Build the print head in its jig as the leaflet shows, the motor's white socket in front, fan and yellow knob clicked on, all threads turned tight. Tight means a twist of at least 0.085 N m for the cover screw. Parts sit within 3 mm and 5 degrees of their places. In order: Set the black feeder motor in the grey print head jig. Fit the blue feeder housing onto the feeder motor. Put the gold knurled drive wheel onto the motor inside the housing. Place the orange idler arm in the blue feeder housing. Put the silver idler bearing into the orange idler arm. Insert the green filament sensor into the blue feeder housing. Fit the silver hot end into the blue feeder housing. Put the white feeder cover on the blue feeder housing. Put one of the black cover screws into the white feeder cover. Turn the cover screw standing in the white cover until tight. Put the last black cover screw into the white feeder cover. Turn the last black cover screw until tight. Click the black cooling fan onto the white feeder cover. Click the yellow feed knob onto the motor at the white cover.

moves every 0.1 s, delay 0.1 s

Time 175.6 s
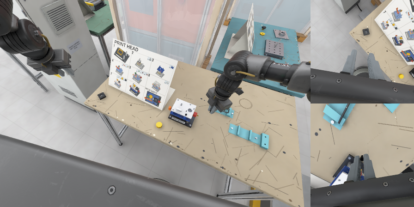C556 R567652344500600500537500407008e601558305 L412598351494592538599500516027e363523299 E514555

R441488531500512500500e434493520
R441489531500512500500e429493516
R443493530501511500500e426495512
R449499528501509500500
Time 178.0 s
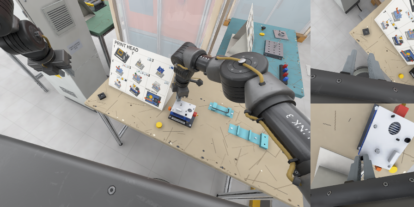C556 R532656362501600501515501401008e556564311 L412599351494592539599500516027e363523299 E514555

R499503500499520501500
R499503500500541501500
R499503501500555501500
R499503501500556501500e499506499
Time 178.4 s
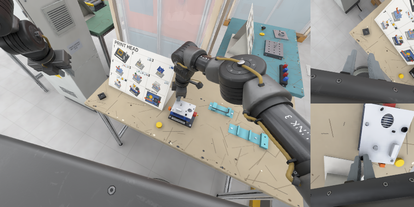C556 R532656363500600501474501404008e556566310 L412599351494592538599500516027e363523299 E514555

R500503501500556501500
R500503501500556500500e500501499
R500503501500556501500e502500501
R500503501500555501500
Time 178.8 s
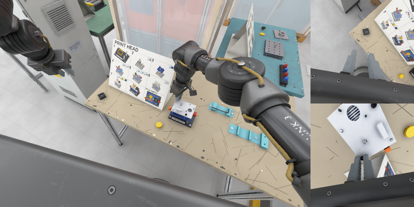C556 R532656363500600500416500446007e555566311 L412599351494592539599500516027e363523299 E514555

R500503501500555501500e501501500
R500503501500556500500
R500503501500556500500
R500503501500554500500
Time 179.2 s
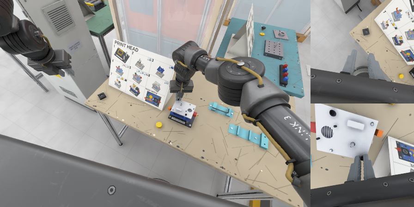C556 R532656363500600500401500515007e554567310 L412599351494592539599500516027e363523300 E514555

R500503501500536500500e501504499
R500503501500517500500
hold
hold
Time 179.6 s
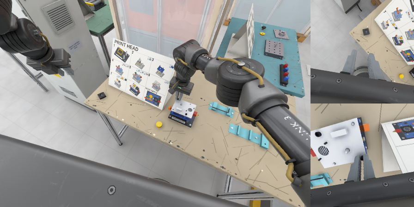C556 R532655363500600500411500546007e554567310 L412598351494592539599500516027e363523299 E514555

hold
R500503501501500500510
R500503501501500500505
R501503500
hold
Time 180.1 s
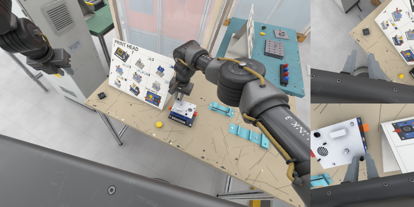C556 R532656362500600501411500546017e556567310 L412598351494592538599500516027e363523299 E514555

hold
hold
R500500500500488500500
R499500501500467500500
